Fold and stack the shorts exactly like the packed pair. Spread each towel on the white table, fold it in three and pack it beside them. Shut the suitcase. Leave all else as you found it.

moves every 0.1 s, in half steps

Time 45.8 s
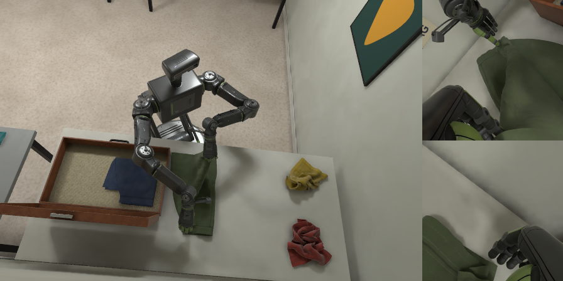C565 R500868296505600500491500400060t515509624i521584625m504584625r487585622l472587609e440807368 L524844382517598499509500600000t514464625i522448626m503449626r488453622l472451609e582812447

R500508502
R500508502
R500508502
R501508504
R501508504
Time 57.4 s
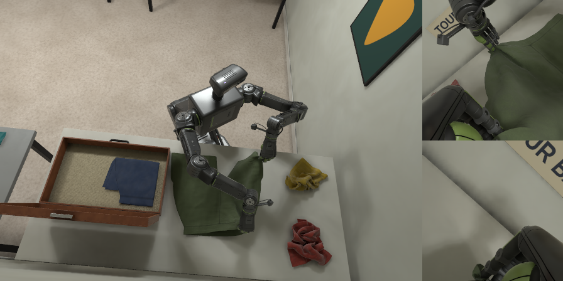C565 R573852289500600500500500400000t515536625i522551626m503549625r487547621l472549610e505798352 L595826377500600500509500600000t514464625i522448626m503449625r488453622l472451609e651809446

hold
hold
hold
hold
hold
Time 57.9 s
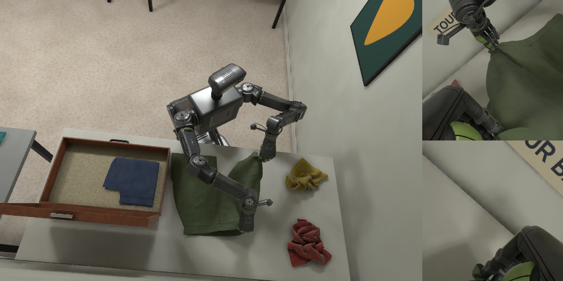C565 R573852289500600500500500400000t515536625i522551626m503549625r487547621l472549610e506799353 L595826377500600500509500600000t514464625i522448626m503449625r488453622l472451609e651809446

hold
hold
hold
hold
hold
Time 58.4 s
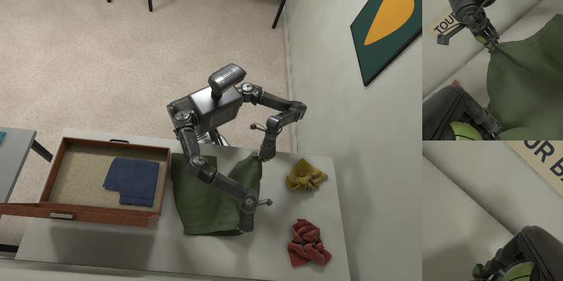C565 R573852289500600500500500400000t515536625i522551626m503549625r487547621l472549610e506798353 L595826377500600500509500600000t514464625i522448626m503449625r488453622l472451609e651809446

R502504502 L510512503
R506510501 L520524501
R510514501 L529532502
R512516498 L531536502
R510518499 L531538502
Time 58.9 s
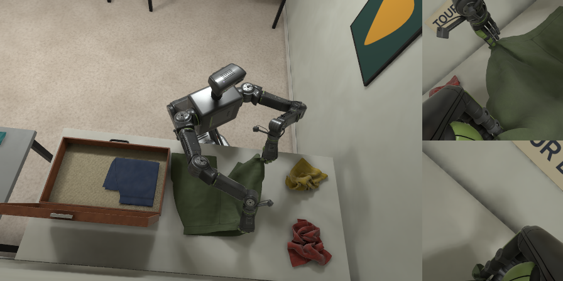C565 R575855289500600500500500400000t515536625i522551626m503549625r487547621l472549610e508801353 L600833377500600500509500600000t514464625i522448626m503449625r488453622l472451609e653814450

R510520501 L533542502
R510520499 L533546502
R510522499 L533548502
R508522499 L531550502
R508524499 L531550502
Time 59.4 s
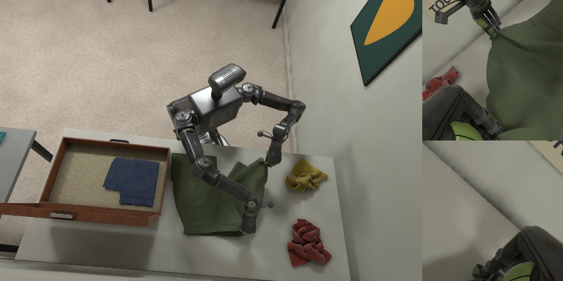C565 R578862288500600500500500400000t515536625i522551626m503549625r487547621l472549610e512805353 L610846377500600500509500600000t514464625i522448626m503449626r488453622l472451609e657823458

R508524499 L529552502
R506522499 L526554500
R506524501 L524554501
R506524499 L523552503e503518522
R504522499 L523550503
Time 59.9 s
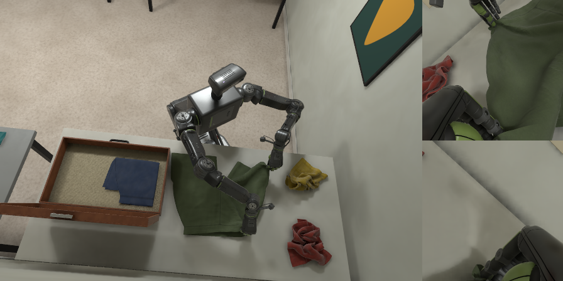C565 R581869288500600500500500400000t515536625i522551626m503549625r487547621l472549610e515809353 L617861377500600500509500600000t514464625i522448626m503449626r488453622l472451609e658830465

R504522501 L520550501
R504520499 L518548502
R502518500 L514544502
R500518500 L512540502
R500514500 L510534503
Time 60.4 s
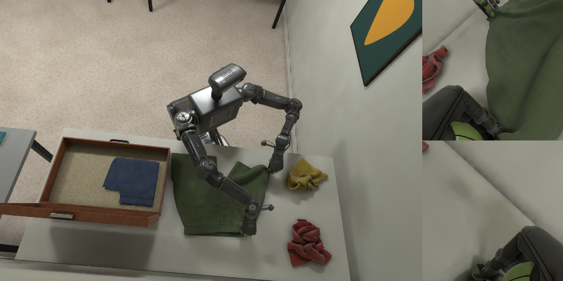C565 R582875287500600500500500400000t515536625i522551626m503549625r487547621l472549610e518813353 L622874377500600500509500600000t514464625i522448626m503449626r488453622l472451609e658835469

R498508500 L504520501
hold
L498498500
hold
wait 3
R496498499
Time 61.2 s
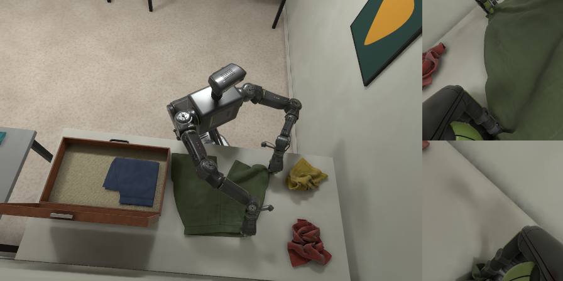C565 R582877287500600500500500400000t515537625i522551626m503548625r487547621l472549610e518814353 L623877377500600500509500600000t514464625i522448626m503449626r488453622l472451609e658837470

hold
hold
hold
R497506504 L498506502
R497512506 L498512502
hold
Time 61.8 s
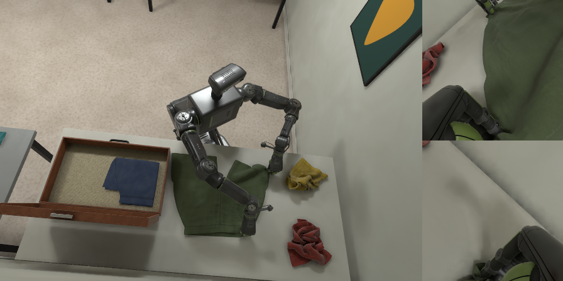C565 R582878288500600499500499400000t515537625i522551626m503548625r487547621l472549610e517814353 L623879378500600500509500600000t514464625i522448626m503449626r488453622l472451609e658837470

R498502500
L498500500
hold
R498500502
hold
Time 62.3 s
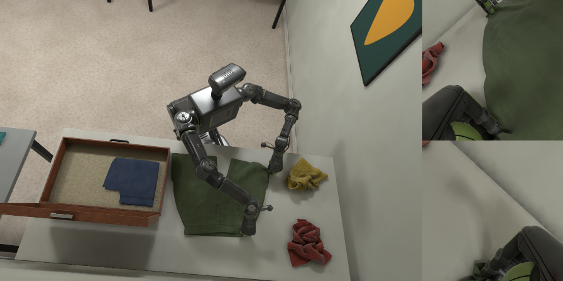C565 R582878288500600500500500400000t515537625i522551626m503548625r487547621l472549610e518815353 L623879378500600500509500600000t514464625i522448626m503449626r488453622l472451609e658837470

R498500500t503531486i497484493m501497497r500504501l499503501 L498500502t505468485i498517492m501506496r499496500l499497501
R497500496t501506497i499504500m501512501r499515502l497513502 L499500504t502490495i499498499m500491499r499482502l497485502
R497500494t499480500i499524501m500531502r499531502l498530501 L499500506t501515500i500481501m500476501r499475501l499473501
R497498494t499469500i495532499m500532501r499531500l500529499 L499498506t501525500i501472500m501475500r500477500l502473499
R497498496t500467499i497527498m500521499r501518499l502520498 L499498504t501527500i500476498m501482499r501487498
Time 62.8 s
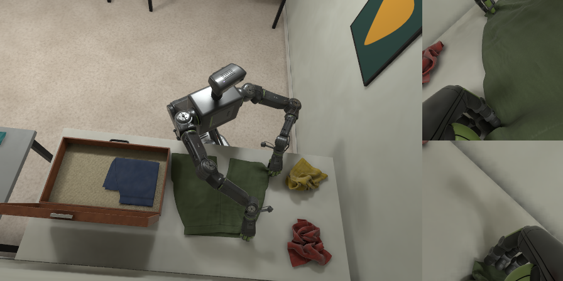C565 R582879286500600500500500400046t515517625i523577626m504579626r486579623l470580611e518815353 L623879379500600500509500600040t515480625i521425627m504425626r486427623l471423610e658837471

R497496496t500481499m500509499r501510498l502511498 L499496506t500513500i500488498m500491499r501491499l502491498
R497496494t500496500i499504500r501504499l502505499 L499496506i500498499m500497500r501494499
R497498496 L499498506
R497498496t500504500 L499498504t500499500r500498500
R497498494 L499498504
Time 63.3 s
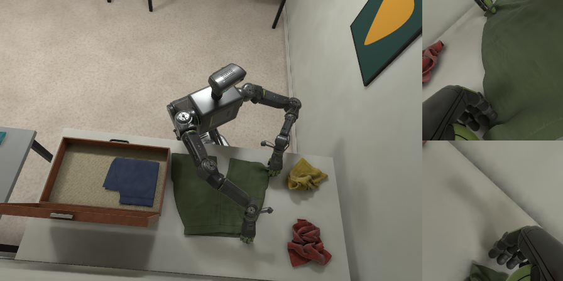C565 R582878285500600500500500400061t515509624i521585626m504584626r487585622l473587609e519816354 L623879380500600500509500600052t515487625i521419625m504420625r488419622l472417609e658837472

R497500494 L497498506
R497500496 L497498506
R497500496 L499498504
R497500494 L499500504
R497500494 L499500506
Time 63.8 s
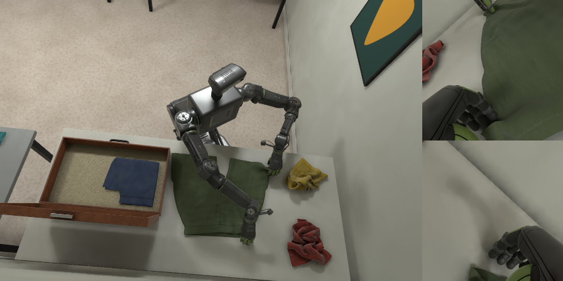C565 R581879283500600500500500400060t515509624i521585626m504584626r487585622l473587609e521818354 L623880381500600500509500600052t515487624i521419625m504420625r487419622l472417609e659837474

R497498496 L499498506
R496498499 L499498504
hold
hold
R498496500t500500501 L498494500
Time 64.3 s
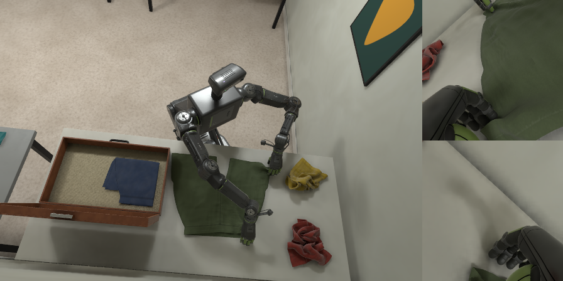C565 R581879282500600500500500400061t515509624i521585626m504584626r487585622l473587609e521818355 L623880382500600500509500600052t515487624i521419625m504420625r487419622l472417609e659837474

R498480500 L496468501500502500500
R498462502 L494442499500506500500
R496450503 L490428499500510500500
R495448505 L486428500500512500500
R495446505502500500500 L482434500498518500500
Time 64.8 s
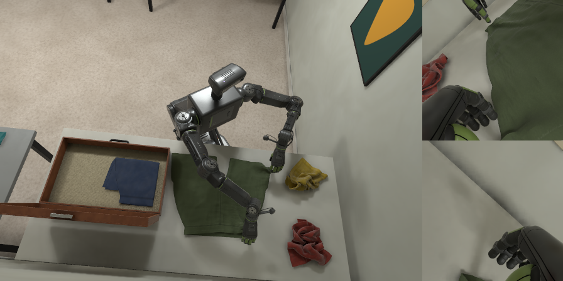C565 R581869283500600500500500400061t515509625i521585626m504584626r487585622l473587609e520813354 L622864381500600500517500599052t515487624i521419625m504420625r487419622l472417609e659832472

R495446505 L476442501500522500500
R493448507500498500500 L468446502500528500500
R485450510500496500500 L456448506500530500500
R476450517500496500500 L444448505500532500500
R467450523500496500500 L436450507500534500500
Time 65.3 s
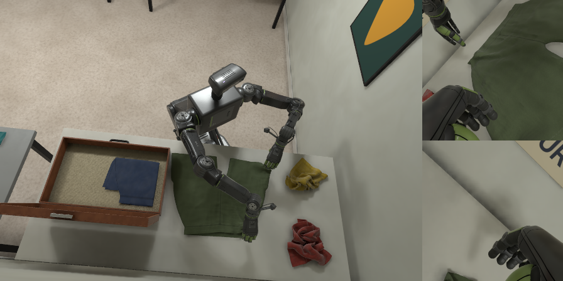C565 R578855286500600500502500400061t515509625i521585626m504584626r487585622l473587609e514804354 L611850382500600500544500590052t515487624i521419625m504420625r487419622l472417609e659827465

R457452528500494500500 L430454507500534500500e490480457
R452452533 L424458508500534500500e488480453
R448454535502496500500 L422462508500534500500e483480448
R447456537502496502500 L422464508500534500500
R450456537500494500500 L426470508500534500500
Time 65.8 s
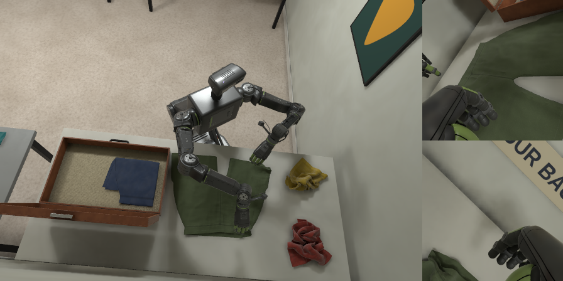C565 R565843295500600500507500400061t515509625i521585626m504584626r487585622l473587609e495794352 L590840384500600500570500571052t515487624i521419625m504420625r487419622l472417609e655822452

R454458536500494500500 L430476507500534500500
R460458536502494500500 L436478507500534500500
R464460535502494502500 L439480508500532502500
R468462535500494502500 L441484508500530502500
R471464536500494500500 L443486508500528500500
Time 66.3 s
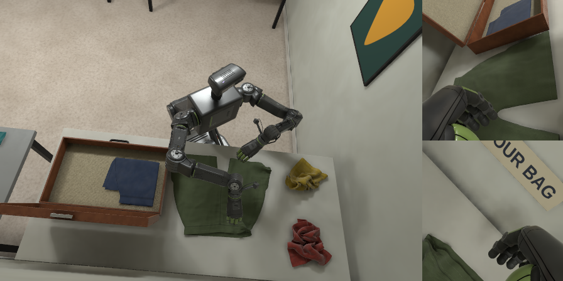C565 R555833304500600500513500401061t515509625i521585626m504584626r487585622l473587609e480788355 L573835385500600500589500546052t515487624i521419625m504420625r487419622l472417609e648820439

R473468536500494500500 L446488507500526500500
R474470534502494500500 L448490507500526500500
R478472533502494500500 L452492506498524500500
R482476529 L460494505500520500500
R488486518 L476496505
